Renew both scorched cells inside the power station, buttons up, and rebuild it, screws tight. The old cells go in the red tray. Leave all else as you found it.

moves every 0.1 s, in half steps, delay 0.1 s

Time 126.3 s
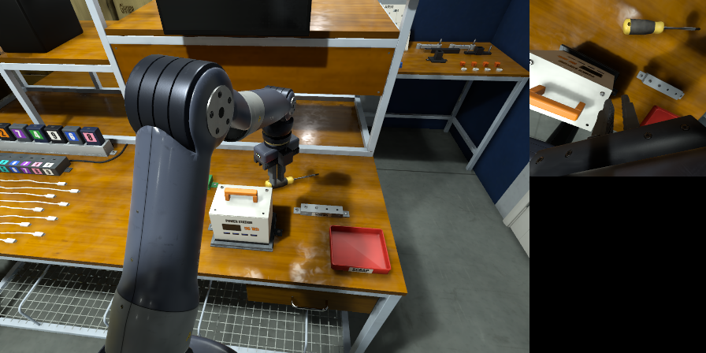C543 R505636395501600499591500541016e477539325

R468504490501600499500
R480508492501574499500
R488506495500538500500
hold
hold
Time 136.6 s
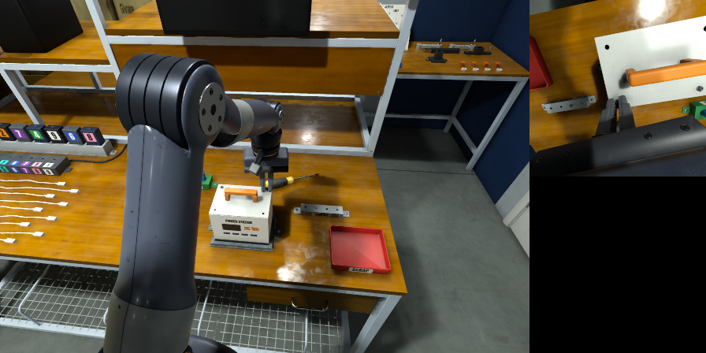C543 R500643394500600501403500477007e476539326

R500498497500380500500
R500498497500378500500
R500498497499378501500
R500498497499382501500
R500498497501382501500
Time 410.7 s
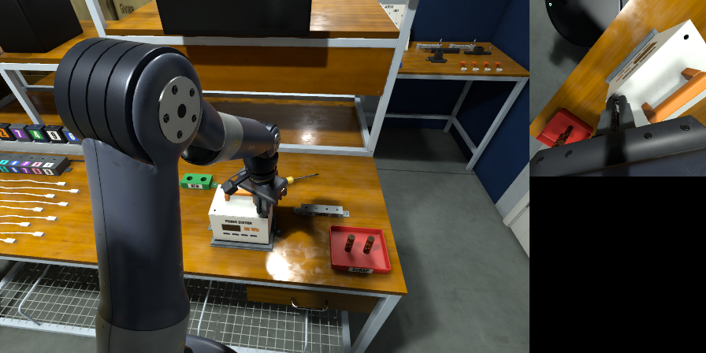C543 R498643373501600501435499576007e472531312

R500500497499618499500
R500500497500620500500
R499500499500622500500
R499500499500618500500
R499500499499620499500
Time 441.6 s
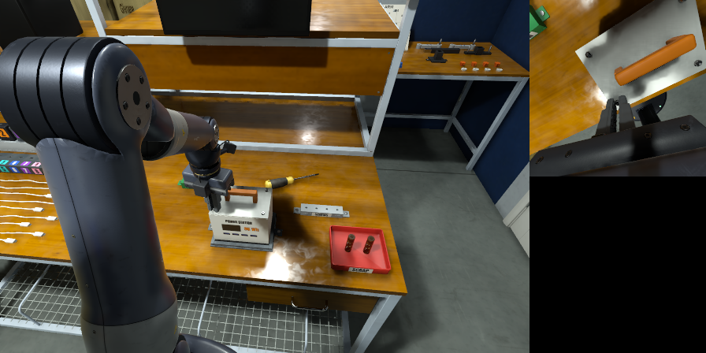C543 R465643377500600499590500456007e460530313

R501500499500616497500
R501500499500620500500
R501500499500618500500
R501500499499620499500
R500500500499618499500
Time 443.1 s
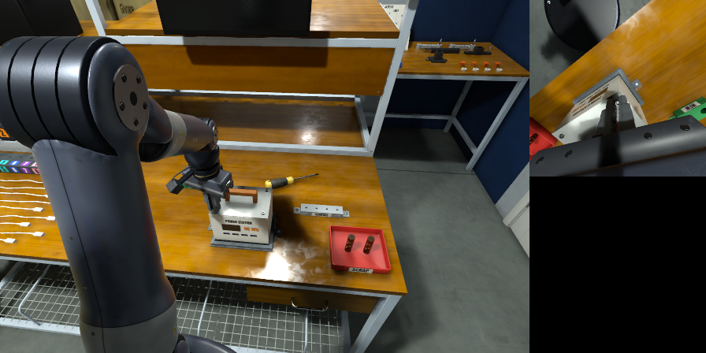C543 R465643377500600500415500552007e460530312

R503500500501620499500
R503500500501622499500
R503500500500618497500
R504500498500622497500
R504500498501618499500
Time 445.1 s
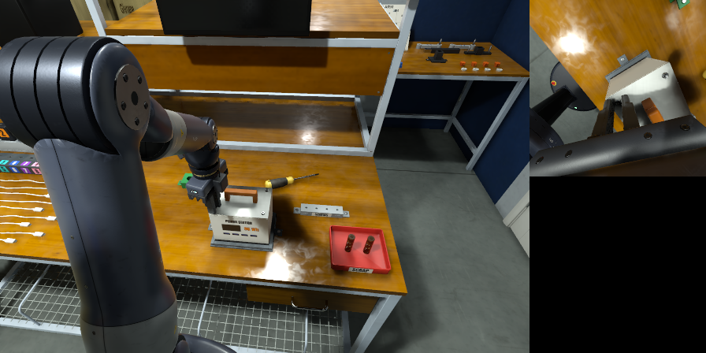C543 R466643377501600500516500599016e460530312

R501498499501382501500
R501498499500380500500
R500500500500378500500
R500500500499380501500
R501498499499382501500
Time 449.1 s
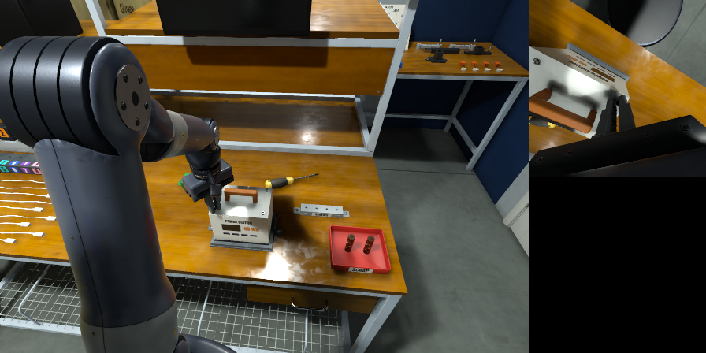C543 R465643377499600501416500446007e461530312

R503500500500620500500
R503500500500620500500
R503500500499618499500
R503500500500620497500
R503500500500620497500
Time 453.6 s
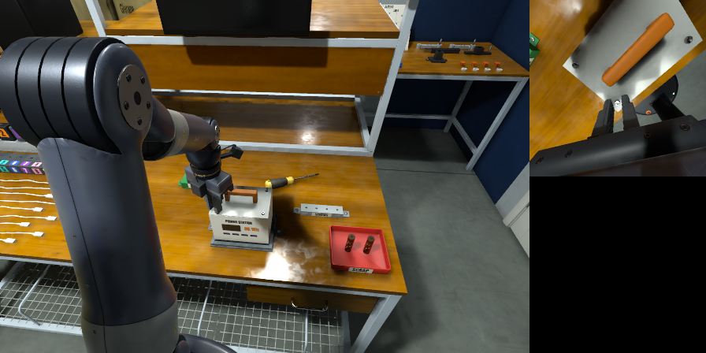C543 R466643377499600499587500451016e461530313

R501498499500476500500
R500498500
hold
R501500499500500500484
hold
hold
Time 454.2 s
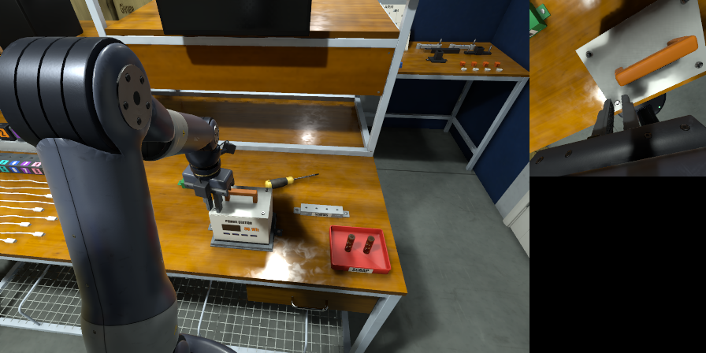C543 R466643377500600499595500470014e460530313

hold
R501500499500508500500
R501500499500550500500
R501500499500594500500
R500500500500616497500
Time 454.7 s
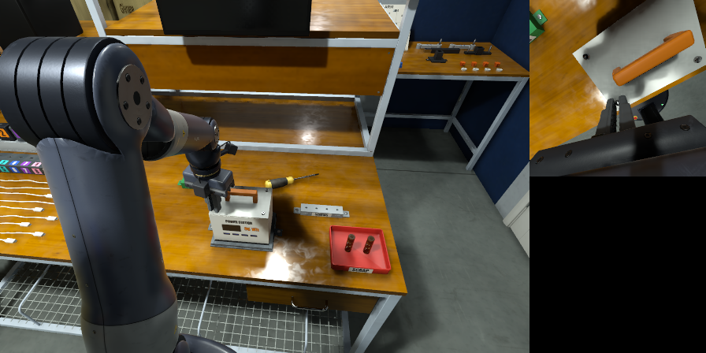C543 R466643377499600499585500448008e461530313

R500500500500620497500
R500500500500620500500
R500500500500620500500
R500500500501620499500
R500500500501620499500
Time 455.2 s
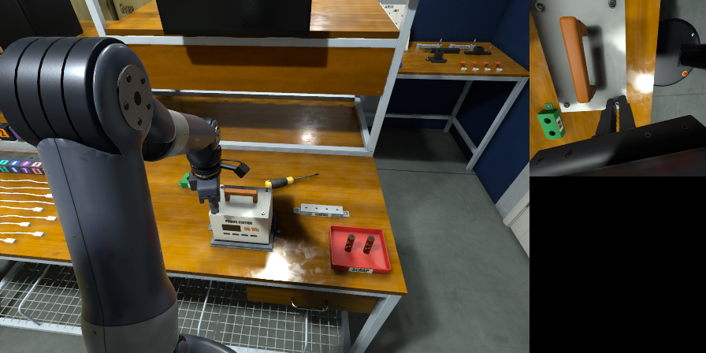C543 R466643377499600499490499401008e461530312

R500500500500620500500
R500500500500620500500
R500500500500620500500
R500500500501620499500
R501500501501622499500
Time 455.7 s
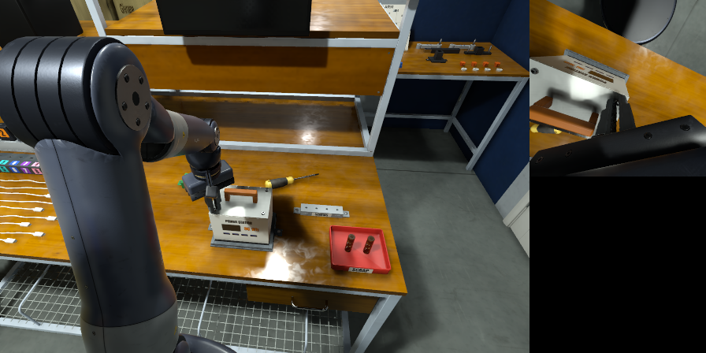C543 R465643377499600501406499465008e460530312

R501500501500622500500
R501500501500620500500
R503500500500620500500
R503500500500620497500
R503500500500620497500
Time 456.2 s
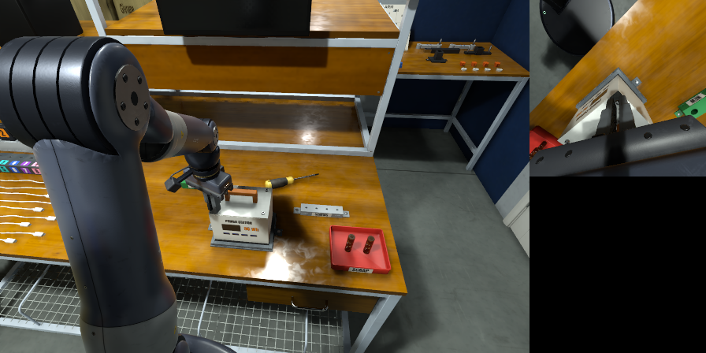C543 R465643377500600501421499561008e460530312

R503500500501618499500
R503500500501620499500
R504500498500618500500
R504500498500622500500
R504500498500620497500
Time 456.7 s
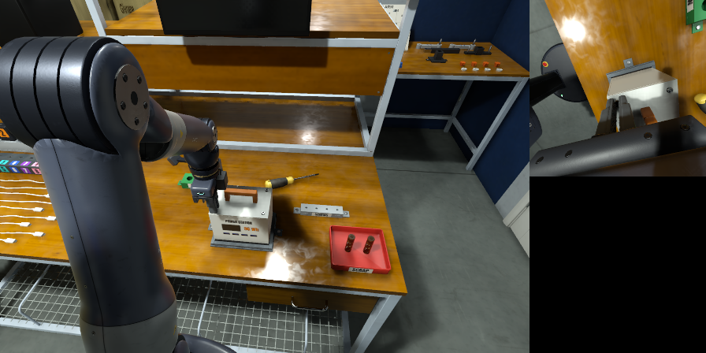C543 R465643377500600500532500595008e460530312

R504500498500620497500
R503500497499622499500
R503500497499614499500
R503500497499568499500
R503500497500526500500
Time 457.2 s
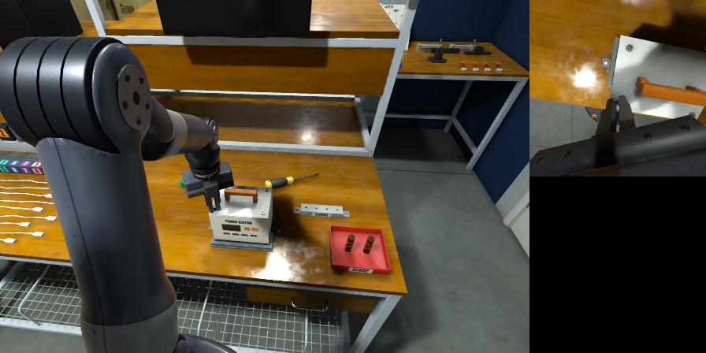C543 R465643377500600499598500519008e460530313

hold
hold
R501500499500450500510
R501500499500400500507
R501500499500378500500
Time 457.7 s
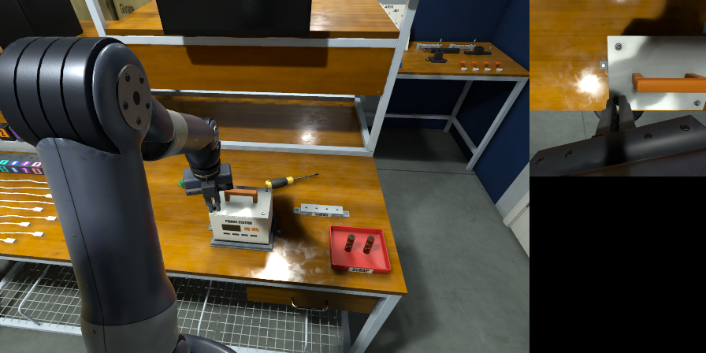C543 R465643377500600499596500527011e460530313

R501498499500378500500
R501498499500380500500
R501500499501378501500
R501500499500378503500
R501498499499380501500
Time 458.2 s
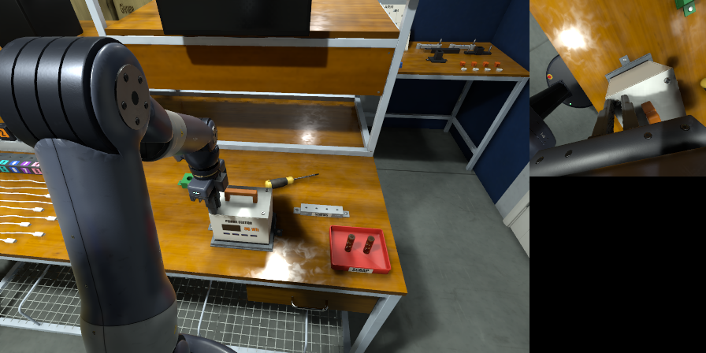C543 R466643377501600500517499599015e460530312

R500498500500380500500
R500500500501380501500
R501500499500378503500
R501500499499380501500
R500498497500382500500
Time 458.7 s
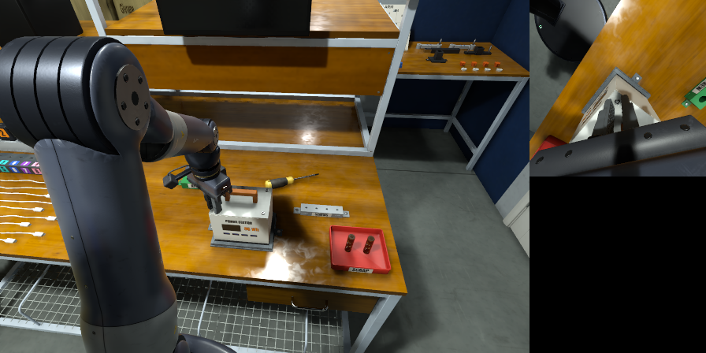C543 R466643377500600501418499557015e460530312

R500498497501378501500
R501498499501378501500
R501500499500380500500
R500500500500380500500
R500500500500382500500
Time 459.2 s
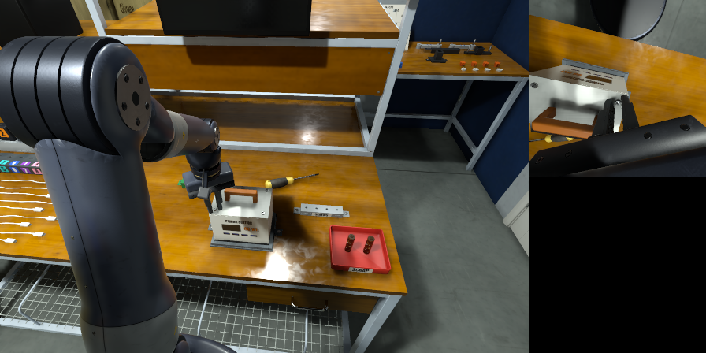C543 R465643377499600501419500442015e461530312

R501500499500382500500
R500498497499382501500
R500498497499378501500
R501500499501380501500
R501500499501380501500
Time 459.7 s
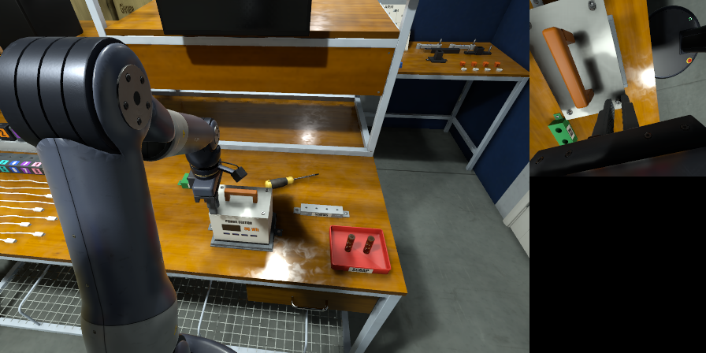C543 R465643377499600499517499401015e461530313

R501498499499380501500
R501498499499380501500
R501500499501390501500
R501500499501428501500
hold
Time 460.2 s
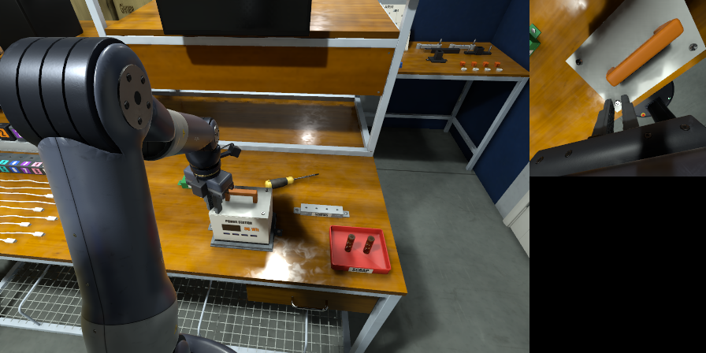C543 R466643377500600499594500466015e460530313

R501498499500496500500
hold
hold
R501500499500502500485
hold
hold
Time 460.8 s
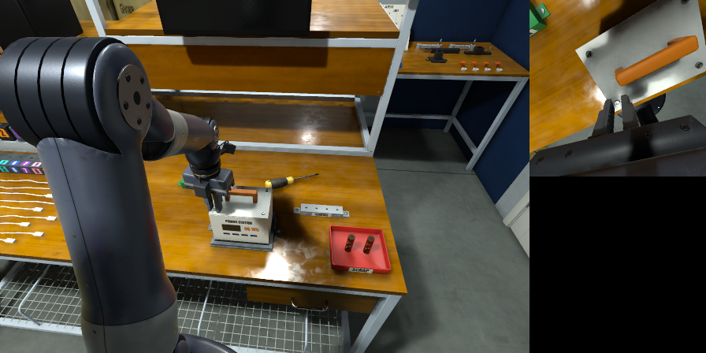C543 R466643377500600499595500470009e460530313

hold
R501498499500508500500
R501498499500548500500
R501498499501594499500
R500498500501616499500
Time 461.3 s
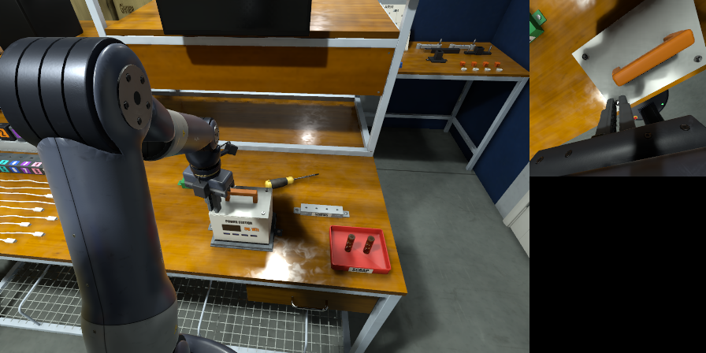C543 R466643377500600499585500447008e461530313

R500498500500618500500
R500498500500622500500
R501498499499620499500
R501498499499620499500
R501498499500620500500
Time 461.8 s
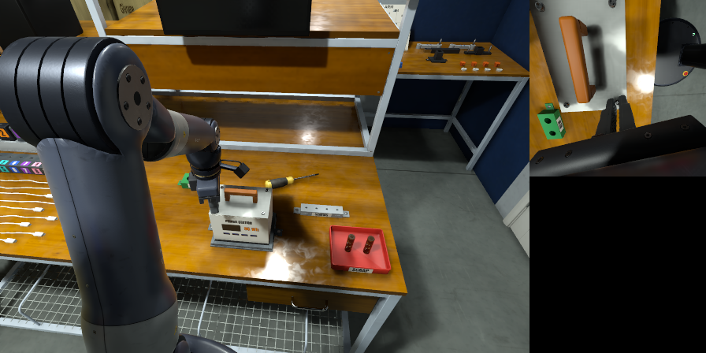C543 R466643377499600500489499401008e461530313

R500498500501618499500
R500498500500618497500
R500498500500622500500
R501498499500620500500
R501498499500618500500
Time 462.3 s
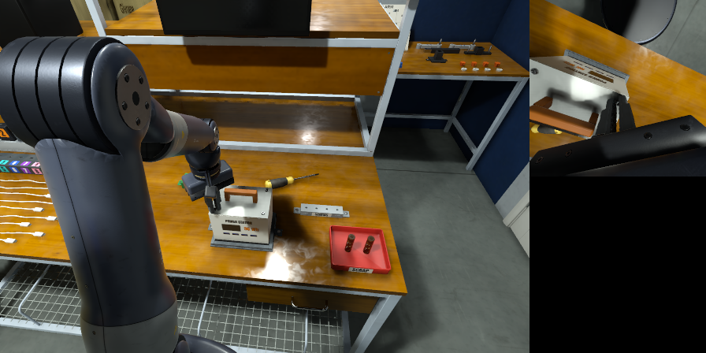C543 R465643377499600501406500466008e461530312

R503498500501620499500
R503498500501620499500
R501500499499620499500
R501500499499622499500
R501500499500622500500
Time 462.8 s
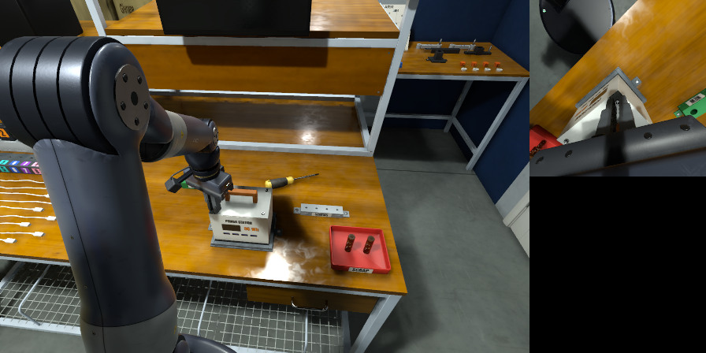C543 R466643377501600500428500570008e460530313

R501500499501620499500
R501500499501622499500
R500500497500622500500
R501500499500618500500
R501500499499618499500
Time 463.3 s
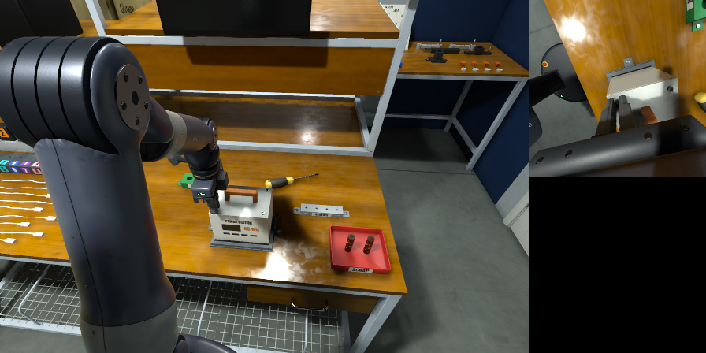C543 R466643377501600500532500595008e460530313

R501500499500620497500
R500500500501622499500
R500500500501614499500
R501500499500572500500
R501500499500528500500
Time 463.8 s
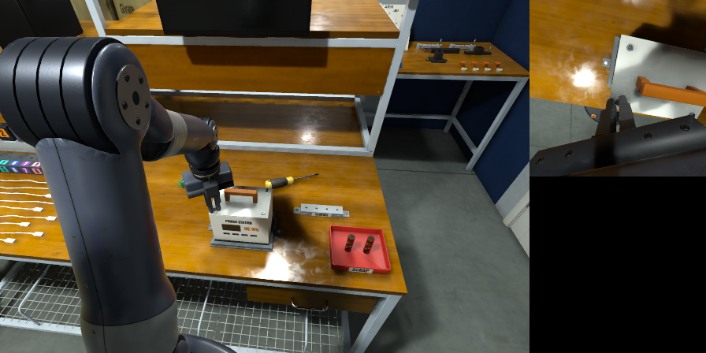C543 R465643377500600499598500520008e460530313

hold
hold
R501500499500500500517
hold
hold
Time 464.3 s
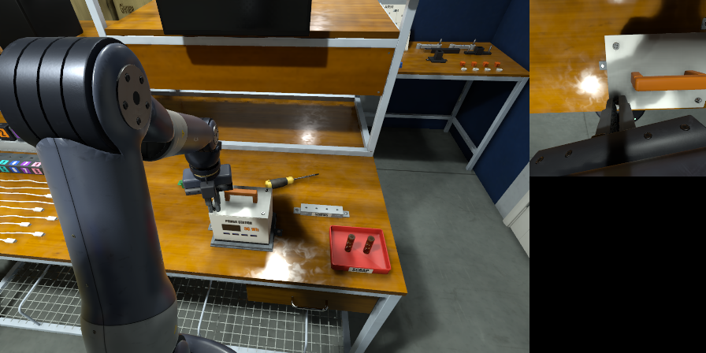C543 R465643377500600499599500514016e460530313

R501498499
R501496499
R501482499
R501464499
R501444499
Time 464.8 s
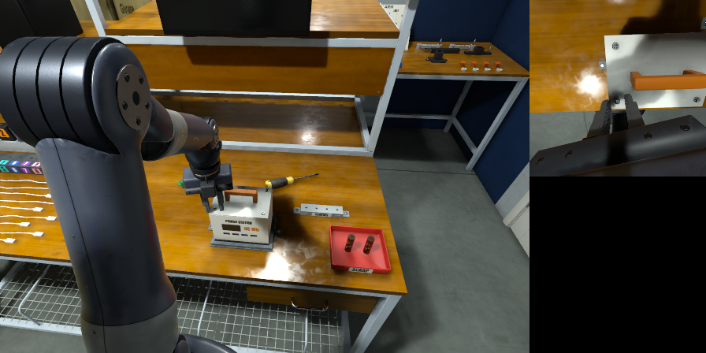C543 R466642377500600499599500514025e460530312

R500430500
R501438499
R501456499
R501478499
R500492500
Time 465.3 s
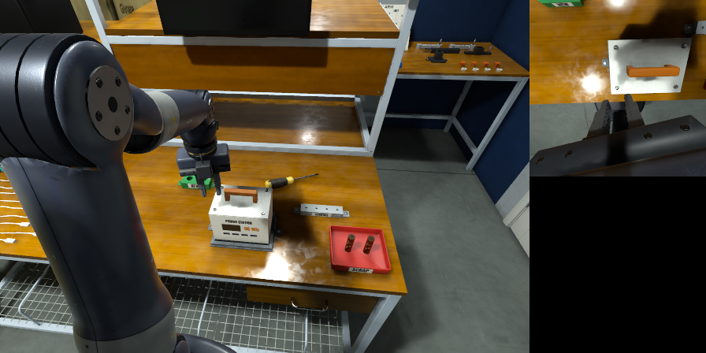C543 R466626377500600499599500514025e460526303

hold
hold
R500494476500498500540
R498486449500498500540
R494476421500500500540
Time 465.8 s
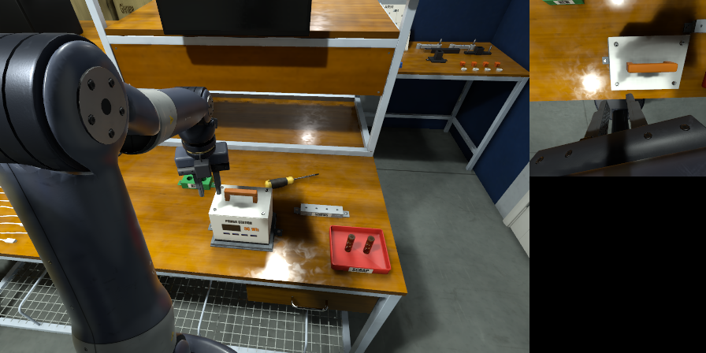C543 R465625372500600499599500515038e459525298

R492472403500502500540
R491468391500500500540
R493470396500500500540
R494476413500500500540
R497484438497500500536
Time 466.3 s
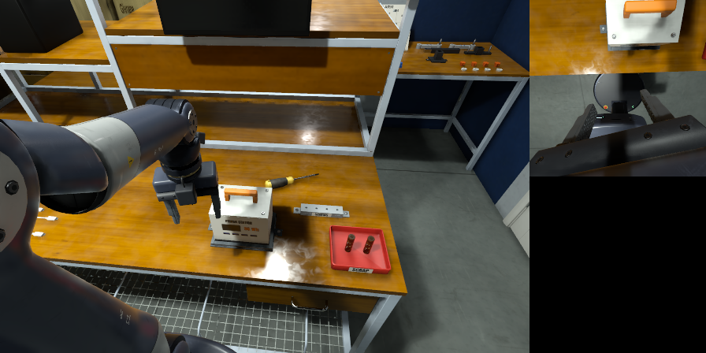C543 R463617346501600500599499515083e457523270

R499492469497500500500
R500496492
hold
hold
hold
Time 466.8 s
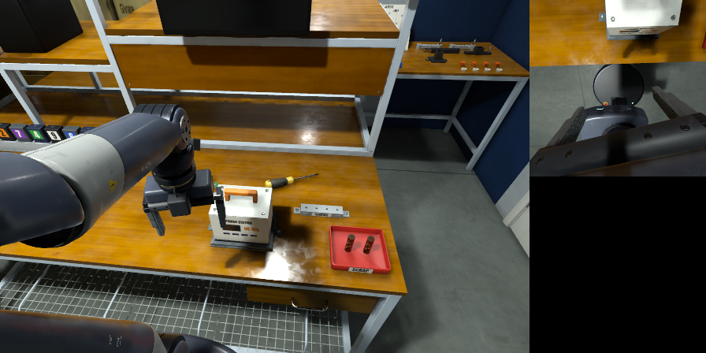C543 R463616342501600499599500515110e457523265

hold
hold
hold
hold
hold
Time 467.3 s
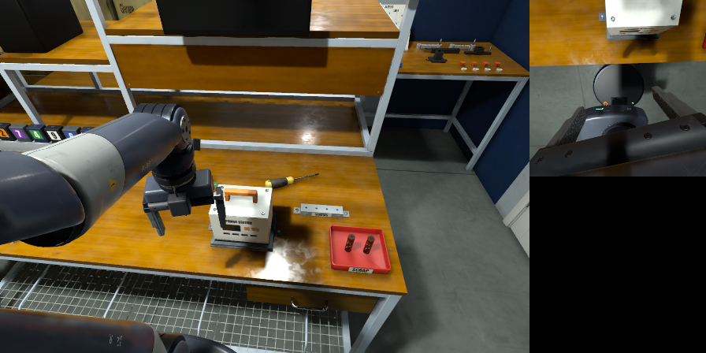C543 R463616342501600499599500515110e457523266

hold
hold
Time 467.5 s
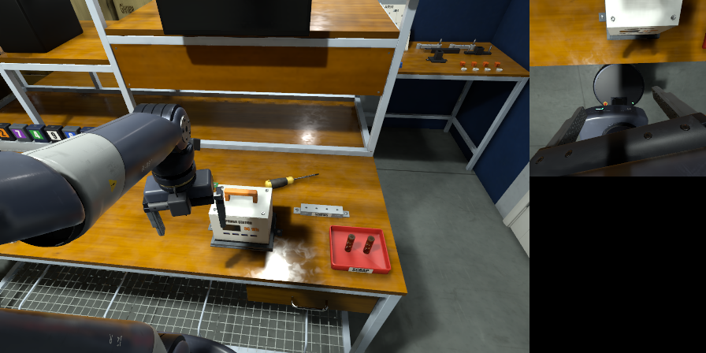C543 R463616342501600499599500515110e457523266

R501500499
done
